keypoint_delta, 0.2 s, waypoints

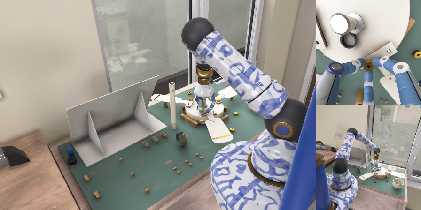R 172 631 960, 0 100 0, 51 0 -86, 16, tips 0 -15 147, 15 9 147, -14 9 146. Base. Camera 733, -4 52 85, 100 8 0

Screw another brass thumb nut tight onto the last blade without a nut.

R500500500506500507497500492t500498499i501501499m498500499 B500500500
